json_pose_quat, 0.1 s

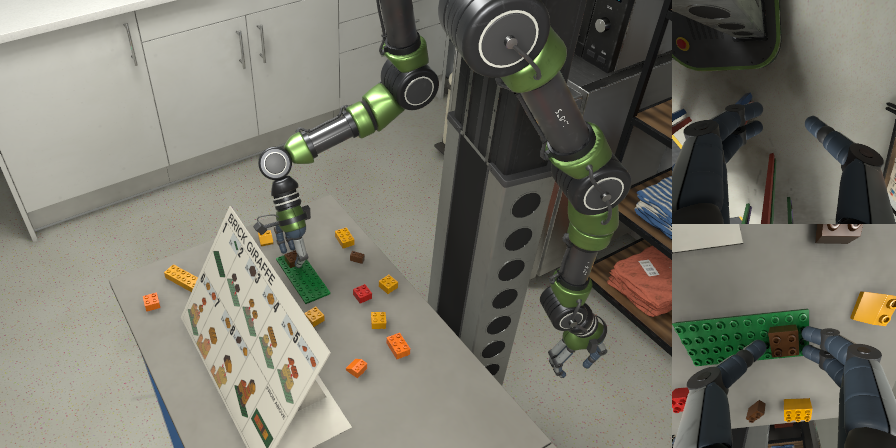R 291 -148 833, 1 -3 -100, 16 -99 3, 39, tips 0 -29 145, 12 28 146, -12 28 146. L -239 262 684, -2 0 -100, -99 13 2, 46, tips 0 32 145, 12 -31 147, -12 -31 147. Base. Camera 551 972 1985, -23 -70 -68, -95 33 -2
{"right": {"position": [0.291, -0.148, 0.833], "rotation": [0.014, 0.997, 0.079, 0.003], "gripper": 0.039, "thumb": [0.000, -0.029, 0.145], "index": [0.012, 0.028, 0.146], "middle": [-0.012, 0.028, 0.146]}, "left": {"position": [-0.239, 0.262, 0.684], "rotation": [0.006, 0.658, -0.753, -0.007], "gripper": 0.046, "thumb": [0.000, 0.032, 0.145], "index": [0.012, -0.031, 0.147], "middle": [-0.012, -0.031, 0.147]}, "base": [0.000, 0.000, 0.000]}

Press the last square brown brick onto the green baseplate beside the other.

{"right": {"position": [0.304, -0.153, 0.859], "rotation": [0.012, 0.997, 0.072, 0.003], "gripper": 0.046, "thumb": [0.000, -0.032, 0.145], "index": [0.012, 0.031, 0.146], "middle": [-0.012, 0.031, 0.146]}}
